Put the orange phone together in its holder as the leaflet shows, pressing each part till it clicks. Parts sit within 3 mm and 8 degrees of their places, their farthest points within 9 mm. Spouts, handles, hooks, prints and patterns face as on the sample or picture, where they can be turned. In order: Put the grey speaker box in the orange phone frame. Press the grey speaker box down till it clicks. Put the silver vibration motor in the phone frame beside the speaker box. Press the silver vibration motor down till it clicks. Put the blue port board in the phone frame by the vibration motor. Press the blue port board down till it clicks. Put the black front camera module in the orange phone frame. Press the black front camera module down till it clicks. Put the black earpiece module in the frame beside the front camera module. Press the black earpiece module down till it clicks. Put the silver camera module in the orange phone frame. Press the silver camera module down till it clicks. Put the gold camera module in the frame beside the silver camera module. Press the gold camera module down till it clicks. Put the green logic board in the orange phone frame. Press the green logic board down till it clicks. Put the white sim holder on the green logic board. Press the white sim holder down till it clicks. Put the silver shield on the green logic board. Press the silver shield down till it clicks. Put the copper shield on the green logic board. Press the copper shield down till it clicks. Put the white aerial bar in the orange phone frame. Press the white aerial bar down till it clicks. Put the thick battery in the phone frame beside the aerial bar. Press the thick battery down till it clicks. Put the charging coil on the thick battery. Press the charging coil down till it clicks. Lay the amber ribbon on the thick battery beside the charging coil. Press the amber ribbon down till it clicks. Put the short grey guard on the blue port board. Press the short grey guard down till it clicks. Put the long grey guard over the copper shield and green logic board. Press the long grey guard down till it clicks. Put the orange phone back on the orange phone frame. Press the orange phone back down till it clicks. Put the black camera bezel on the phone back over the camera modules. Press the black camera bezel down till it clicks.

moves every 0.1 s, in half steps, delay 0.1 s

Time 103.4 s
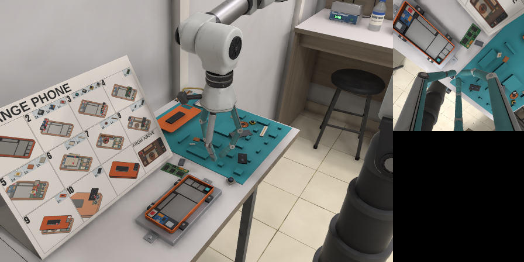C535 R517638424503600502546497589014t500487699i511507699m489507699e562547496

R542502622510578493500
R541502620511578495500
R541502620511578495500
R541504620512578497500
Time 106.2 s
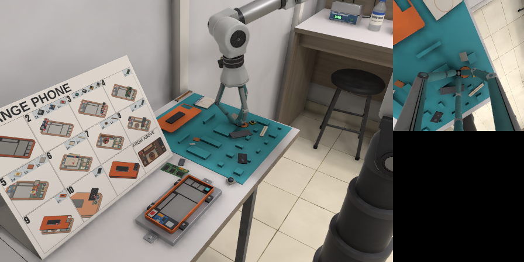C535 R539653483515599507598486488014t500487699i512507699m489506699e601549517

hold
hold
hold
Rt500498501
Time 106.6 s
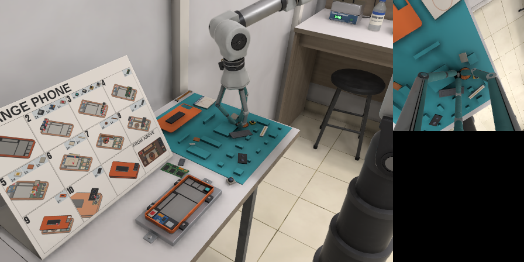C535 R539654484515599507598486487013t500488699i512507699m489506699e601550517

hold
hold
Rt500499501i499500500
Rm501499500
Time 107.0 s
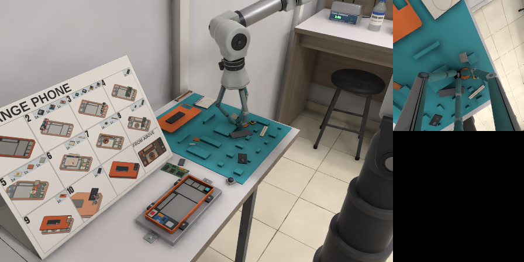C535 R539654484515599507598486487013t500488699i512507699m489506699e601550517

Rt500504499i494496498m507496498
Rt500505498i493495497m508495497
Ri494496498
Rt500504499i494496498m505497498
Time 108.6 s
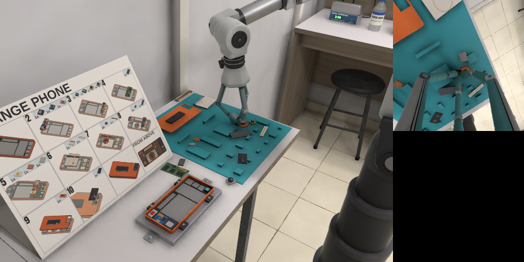C535 R539652483515599507598486488003t500491699i507507699m496502697e601549517

R501466497
hold
R501488497t500502499
hold
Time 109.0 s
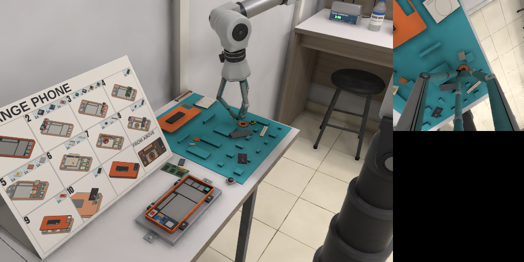C535 R539648483515599507598486488004t500490699i507506698m495503697e602547518

hold
hold
R493492478503504501500
R483486458501510502500
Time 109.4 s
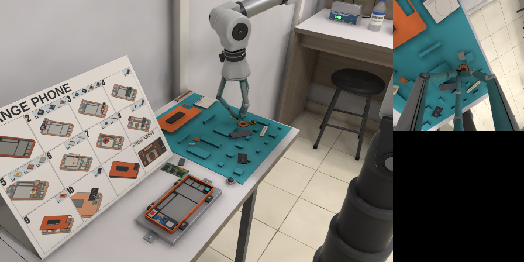C535 R539647483515599507598486487004t500490699i507506698m495503697e602547518

R470482424502520503500
R461482401502530506500e439508479
R454486383501538509500
R451488379502542511500
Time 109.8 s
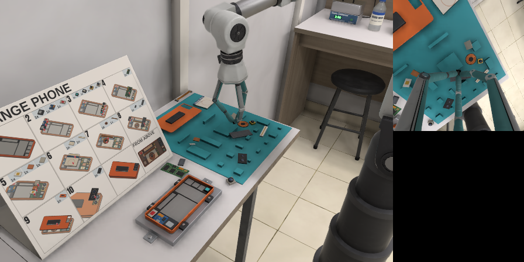C535 R534645472514599507596488476004t500490699i507506698m495503697e596548516

R450492374502546511500
R450494374501546512500
R450496374500546510500
R450496374500546510500
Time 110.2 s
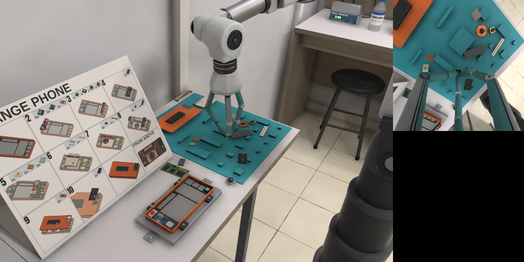C535 R526644452509599505588494453004t500490699i507506698m495503697e583551509

R452498373498546508500
R450500374500546510500
R451502376498546511500
R451504376497544509500e432530425
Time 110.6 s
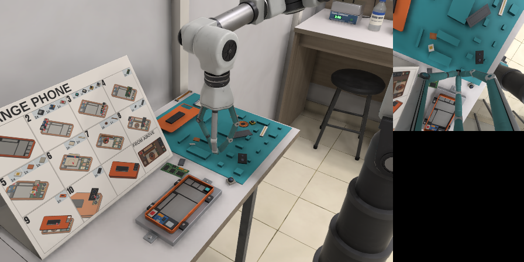C535 R517644432505600503573498432004t500490699i507506698m495503697e570557499

R453506382497542509500e436526425
R458508388497538507500
R466510412499528506500
R475510435499518503500
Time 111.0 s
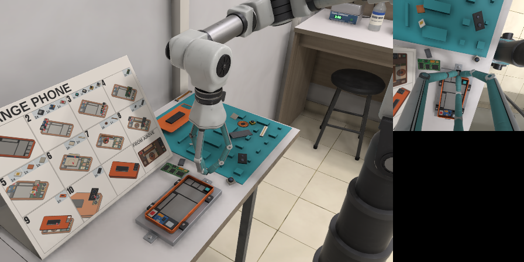C535 R509645413501600501555500417004t500490699i507506698m495503697e559562487

R486506461499510503500
hold
hold
hold
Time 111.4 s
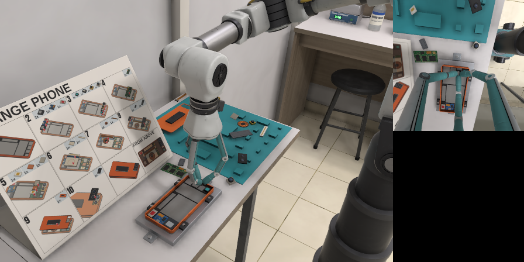C535 R507647407500600500550500413004t500490699i507506698m495503697e555564480

hold
R501510497
R501520497500502500500
R501522497
R501516497
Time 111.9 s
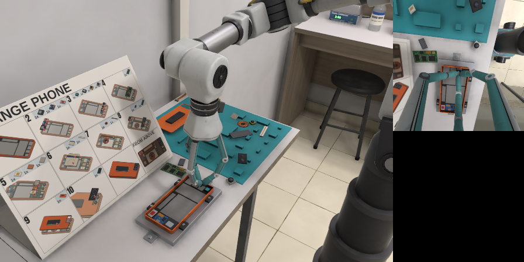C535 R507647407500600500550500413004t500490699i507506698m495503697e555565480

hold
hold
hold
hold
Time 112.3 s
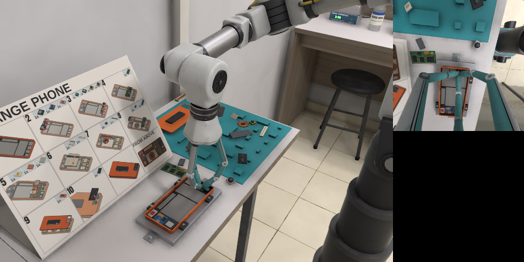C535 R507650407500600500549500413004t500490699i507506698m495503697e555566480

Rt500501500i500498500m498501501
Rt500498501i502499501m496502502
R501494497t500497501i504500501m494503502
R501488497t500497501m495503502
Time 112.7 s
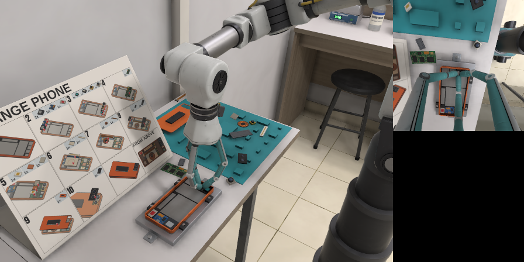C535 R507650407500600500549500413005t500490699i508506699m494503698e555566480

R501480497t500497501
R501474497t500499500m499501500
R501476497
R501482497
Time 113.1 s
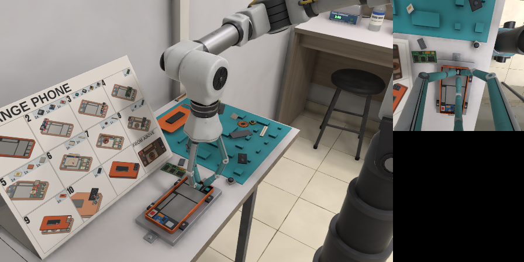C535 R507648407500600500549500413013t500487700i511506699m489506700e555565480

hold
hold
hold
hold
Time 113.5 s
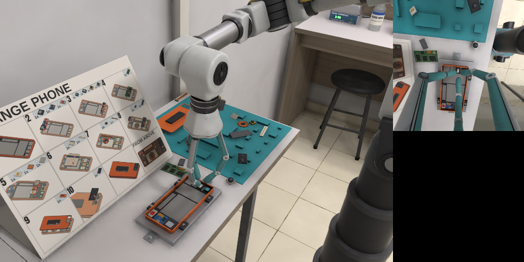C535 R507646406500600500549500413013t500487700i511506699m489506699e555564481

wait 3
R497498502500484500500t500505500i496498500m504497500
R492498506500470500500
R488498511500458500500t500505500i496498500m504498500
R488500511500452500500t500505500i496498500m504498500
R487498509500450500500t500505500i496498500m504498500
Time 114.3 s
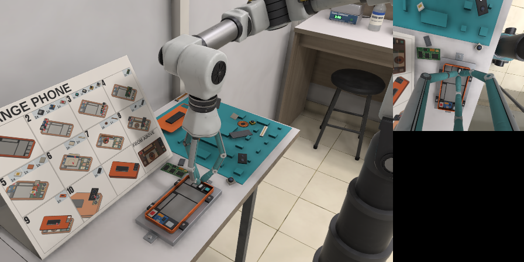C535 R506646408500600500560500420004t500492700i507504699m493504699e554563481

R487502509500452500500t500504500i496497500m504497500
R490516507500466500500t500504498i495497498m505497498
R495532503t500506498i493496497m507496497
R499530498i493496497m507496497
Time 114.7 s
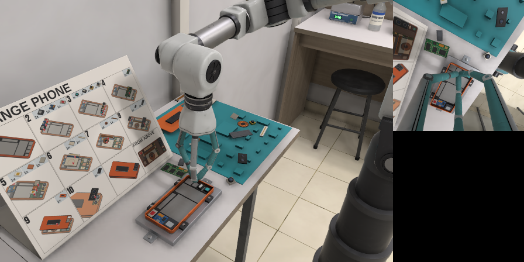C535 R503646409500600500579500438000t500495700i505503700m495503700e554561481

R501520497t500506498
R502506496
R505502494
R508500494
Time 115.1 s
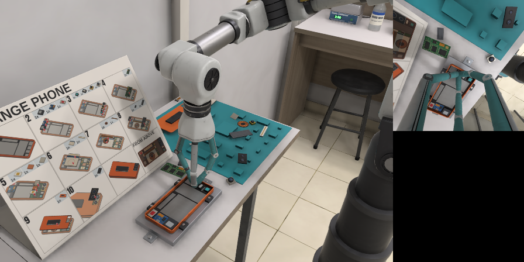C535 R503650410500600500580500441000t500495700i505503700m495503700e554563481

R508500494
hold
hold
R502494499
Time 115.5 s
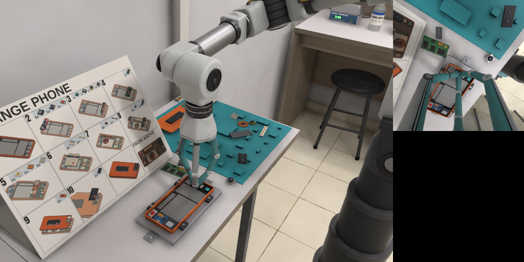C535 R504650409500600500580500440000t500495700i504503700m495503700e554563481

R501488497i495497498
R512486489
R524488481
R524496481t500505498
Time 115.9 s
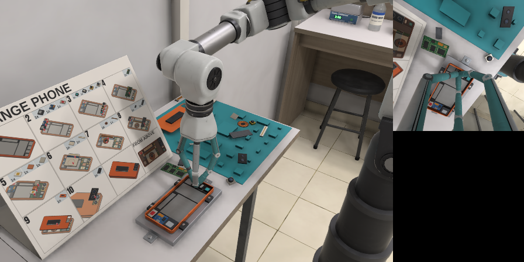C535 R504650409500600500580500440000t500495700i505503700m495503700e554562481

R515506487
R505518494
R502528496
R501536497
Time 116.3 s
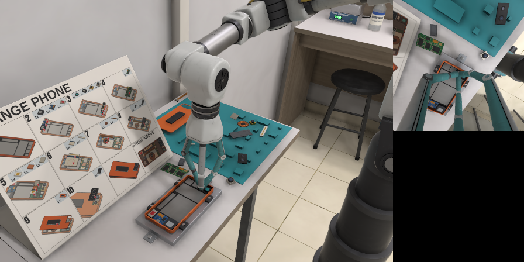C535 R507650407500600500580500440000t500495700i505503700m495503700e555563481

R501544497t500509497i489494496m511494496
R501546497t500512496i485491494m515491494
hold
R502544499t500512496
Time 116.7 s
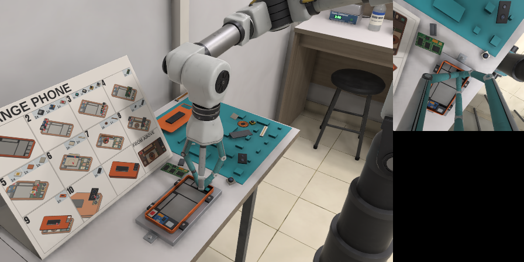C535 R507650407499600500580500440000t500496698i505503698m496504698e554564480

hold
hold
R502516499
R502488499
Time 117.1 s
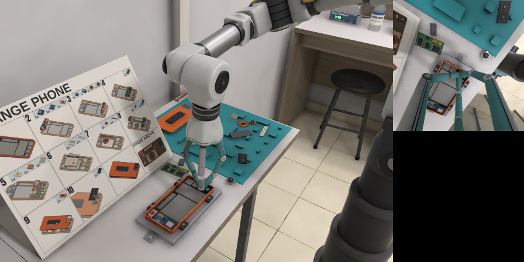C535 R507651407499600500580500440000t500496698i505503698m496504698e554564480

R502452499
R503420498
R502422496i485491494
R503450498
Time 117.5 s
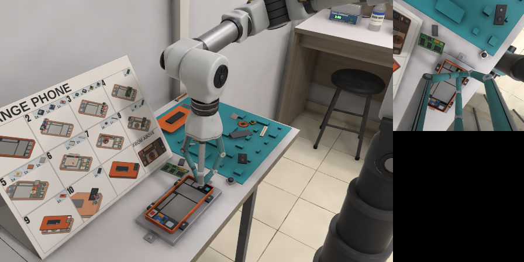C535 R507645406500600500580500440000t500496699i505503699m496503699e554561481

hold
R502492499
hold
Rt500511496i486491494m514491494
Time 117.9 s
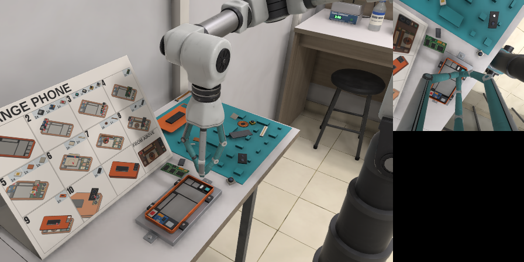C535 R507639407500600500580500440000t500496699i504503699m496503699e553558482

Rt500505499i494496498m506496498
Rt500504499i495497498
Rm506497498
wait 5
Rt500501500i498499499m502499499
Rt500479505i518511506m482510506
Rt500446507i536521507m464521507
Rt500426503i566538502m434538502
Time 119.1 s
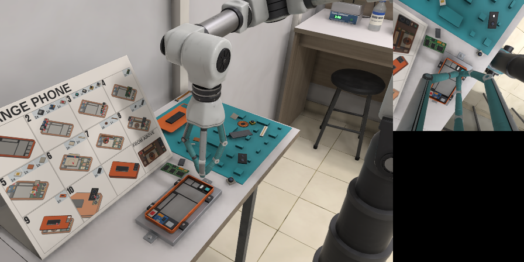C535 R508639407500600500580500440006t500491701i508505701m492505701e553558482

Rt500438496i550528498m449529498
Rt500462493i540523492m459523492
Rt500484495i518510494
hold
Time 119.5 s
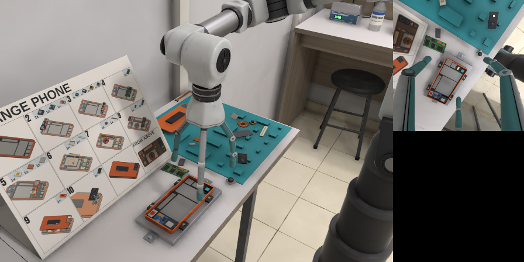C535 R508639407500600500580500440161t500410702i573543703m426543704e553558482

hold
R503500498500498500500t500505499i496498499m504497499
R507500500502496499500t500511500i491494500m509494500
R511502502502494499500t500512500i490494500m509494500
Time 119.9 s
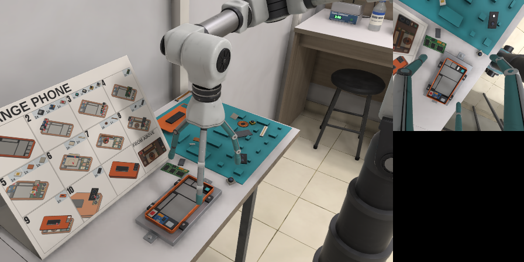C535 R508639407500600500580500441175t500405700i582547700m418547700e553558482

R512504504503490498500t500512500i490494500m510495500
R512504504503490498500t500511500i490494500m509495500
R512504504503488498500t500511500i490494500m509495500
R514504503503488498500t500511500i490494500m509495500
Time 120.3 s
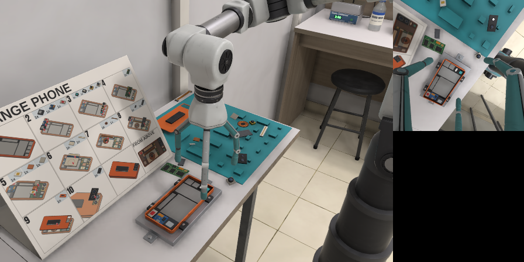C535 R509640408501600501583500444144t500422700i567539700m432539700e554558483

R514506503503488498500t500511500i490494500m509495500
R514506503503488498500t500511500i490494500m509495500
R512506504502488499500t500511500i490494500m509495500
R512504504501488497500t500511500i490494500m509495500
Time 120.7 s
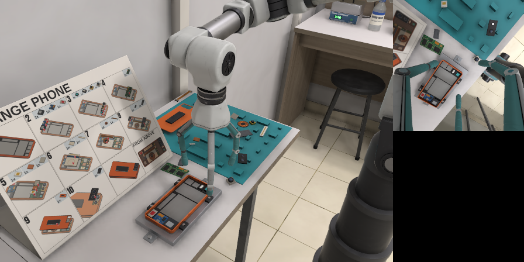C535 R512641409502600503587500450116t500437700i555531700m443533700e554558483

R512504504502488496500t500512500i490494500m510494500
R512504504502488496500t500512500i490494500m510494500
R512504504503488498500t500512495i490494494m510494500
R512504504503488498500t500512483i489494484m510494494
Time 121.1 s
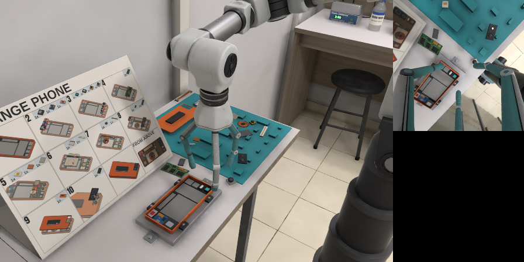C535 R513642410503600504589499455090t500450700i544525700m453527700e554558484

R512504504503488498500t500512473i490494474m510494485
R512504504502488496500t500511475i491495475m510494474
R512504504502488496500t500511485i492495484m510495474
R512504504502488496500t500510495i492495494m509495484
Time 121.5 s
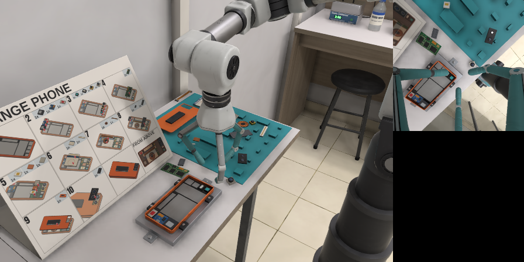C535 R516643411505600506593498462051t500469673i527515674m470517684e554557484

R512504504502488496500i494497499m508495494
R511504502502488496500t500505500i495498500
R511504502503488498500i497499500m505497500
R512506504503488498500t500504498i495497498m504498498
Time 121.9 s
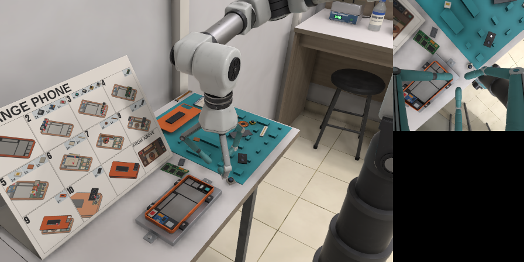C535 R517644412506600507595496469030t500479668i518511668m480511668e554557484

R512506504502488496500t500500499i500499500m502499500
R512506504501488497500t500499500
R512504504501488497500i502501501
R512504504502488496500
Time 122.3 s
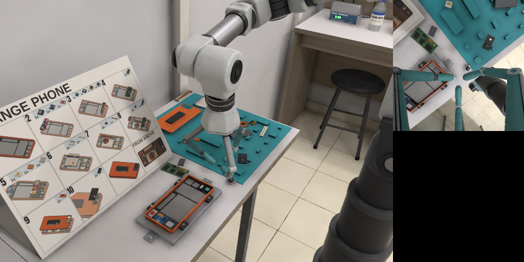C535 R519645413507599508596495474024t500482666i516509667m484509667e554557484

R512504504502488496500
R512506504502490496500
R512506504502488496500
R512506504502488496500
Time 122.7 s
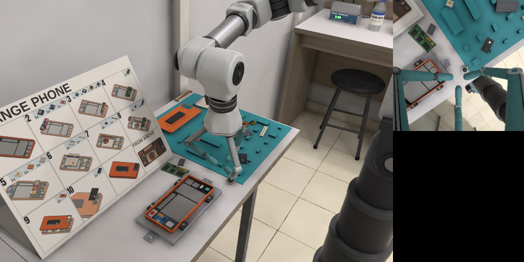C535 R521646414509599510598493482026t500481667i517509667m483509668e555557485

R514506503502488496500
R514508503502488496500
R514508503501488497500
R512510504501490497500
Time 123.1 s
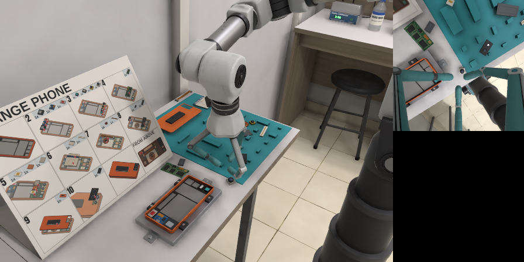C535 R524647415510599511599491488026t500481667i517509667m483509668e555557485

R512510504501492497500
R509508503502494499500
R507506500502496499500
R504502499
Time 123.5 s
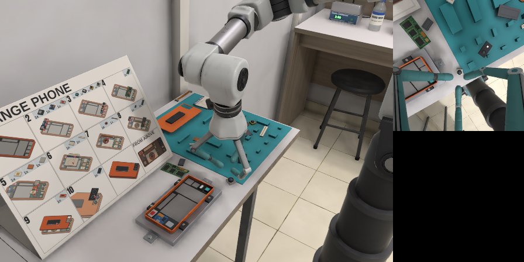C535 R525649416511599512599490493026t500481667i517509667m483509668e555558485

hold
hold
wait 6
R504538502501500502500
R509572506504502502500
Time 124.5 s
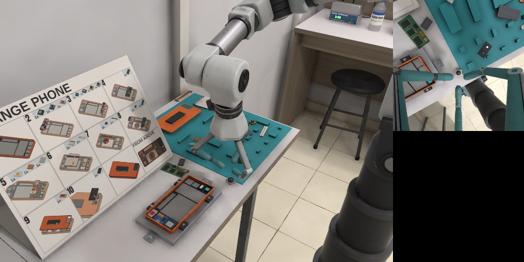C535 R526650416511599513599490494026t500481667i517509667m483509668e555558485

R510578508
R506556505
R504530502
R503516501
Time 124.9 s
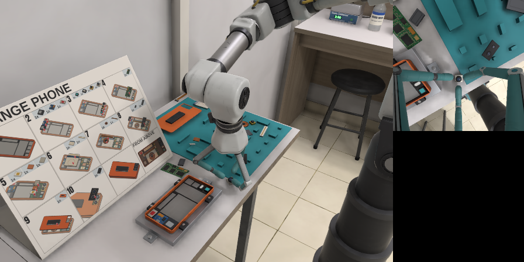C535 R527659418511598514599490493026t500481667i517509668m483509668e557563484

hold
hold
hold
hold
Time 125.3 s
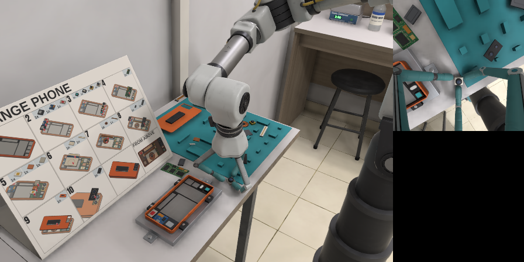C535 R527662418510598514599491493026t500481667i517509668m483509668e557564484

Rt500505500i496498500m504498500
hold
Ri496498500
Rt500501499i497499498m503498498
Rt500502498i496498497m504498497
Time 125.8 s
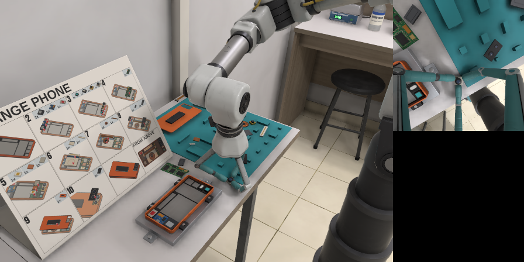C535 R527662418510598514599491493018t500485667i514508668m487508668e557564484

Rm504498497
Ri497498499m503498499
hold
Rm502498500
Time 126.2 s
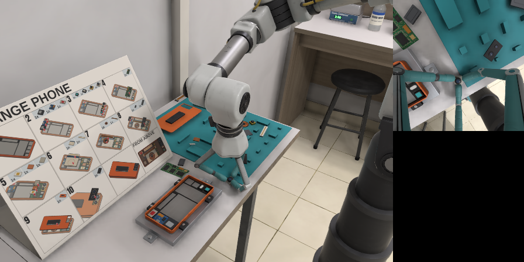C535 R527662418510598514599491493016t500485666i513508667m488507666e557564484

Rt500503499i498497499
hold
hold
R501496497
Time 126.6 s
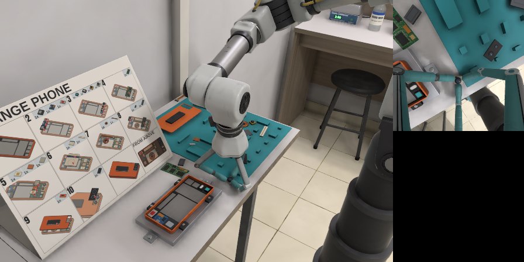C535 R527662418510598514599491493016t500485667i513508667m488507667e557564484

R501490497m502498499
R501482497
R501474497
R499466498
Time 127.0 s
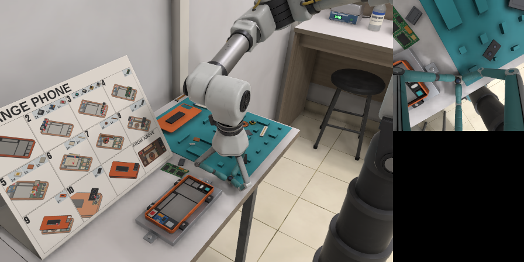C535 R527661418510598514599491493016t500485667i513508667m488507667e557564484

R499464498t500504498i497497498m502497498
R499472498i497496498
hold
R501492497
